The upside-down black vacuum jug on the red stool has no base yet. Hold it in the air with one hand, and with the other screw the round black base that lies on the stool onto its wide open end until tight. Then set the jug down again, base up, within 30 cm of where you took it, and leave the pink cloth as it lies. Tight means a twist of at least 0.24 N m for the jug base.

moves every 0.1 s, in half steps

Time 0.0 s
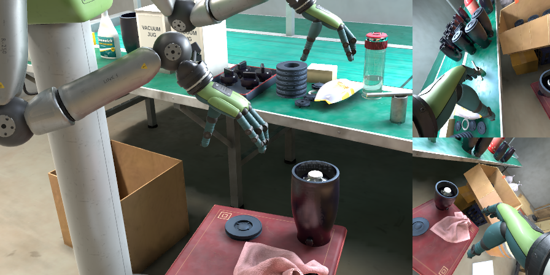C525 R504606482500600500599500483096t515488623i521606624m504606625r487607622l472604602e401581468 L570590569500600500401500517096t515512623i521394624m504394625r487393622l472396602e477568616

hold
Lt500501499i500498499
Lt500508497i500491496m500495498r500498499
Lt499515492i500484491m500490494r500492495l499495497
Lt501521487i500478485m500481487r500485490l499489492
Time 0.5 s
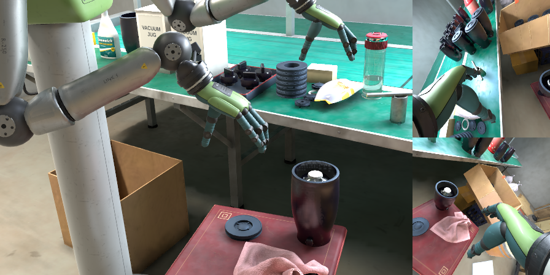C525 R504606482500600500599500483096t515488623i521606624m504606625r487607622l472604602e401581468 L570590569500600500401500517096t515519620i521389622m504390623r487391620l472395602e477568616

Lt502518486m500481486r500482488l498482484
Lt499510491i500489489r500488491l499486487
Lt499505495m500493494r500492494
Lt499501497r500494495l499496495
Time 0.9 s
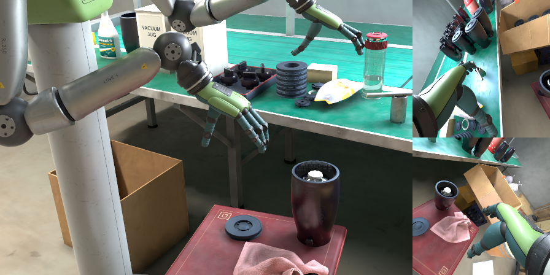C525 R504606482500600500599500483096t515488623i521606624m504606625r487607622l472604602e401581468 L570590569500600500401500517096t515536607i521371608m504371609r487374608l470378587e477568616

Lt500501499l499497496
Rt500499499i500502499
Rt500492497i500509496m500505498r500503499
Rt498485492i500517490m500512493r500509495l499505497
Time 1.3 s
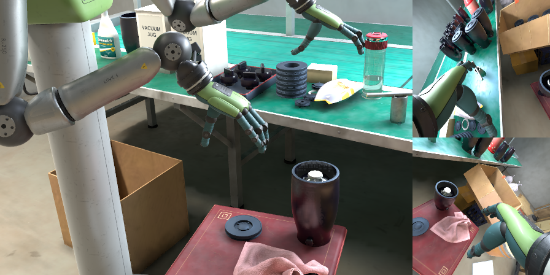C525 R504606482500600500599500483096t515487622i521606624m504607625r487607621l472604602e401581468 L570590569500600500401500517096t515537607i521370607m504370608r487369605l470377586e477568616

Rt499480487i500522484m500520486r500516490l499511492
Rt501483487m500515488r500517488l498518484
Rt501490490i500511490m500510492l499514487
Rt501496495i500505495m500507495r500507494
